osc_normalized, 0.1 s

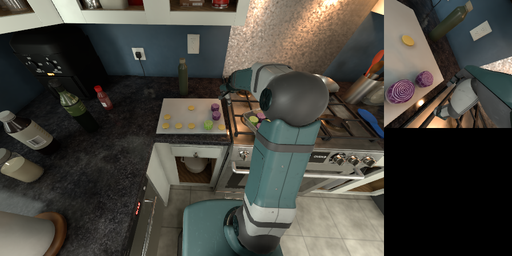R 664 -22 1019, 9 -25 -96, 95 30 1, 39, tips 15 9 124, 15 84 125, 6 44 74. Base. Head 0 50. Camera 17 173 1539, 64 0 -77, 0 -100 0

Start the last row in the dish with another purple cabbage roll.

[0.030, 0.087, -0.064, -0.024, -0.011, 0.068, 0.18, 0.000, 0.000, 0.000, 0.000, 0.000, 0.000, 0.000, 0.000, 0.000, 0.000, 0.000, 0.000, 0.000, 0.000]
